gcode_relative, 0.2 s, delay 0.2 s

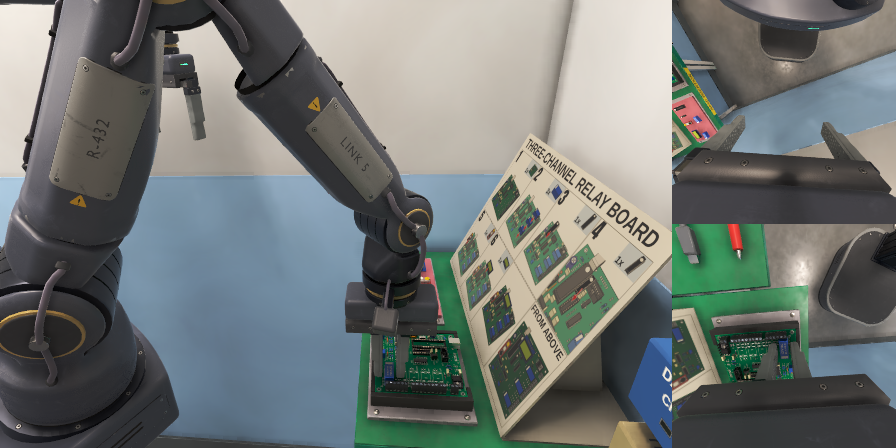R 303 -464 49, 0 0 -100, -43 90 0, 18. L 377 -16 319, 0 0 -100, 0 100 0, 110. Base. Camera -75 -631 460, 76 49 -43, 52 -85 -4

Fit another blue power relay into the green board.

T1 G91 G1 X1.1 Y0.1 Z8.9
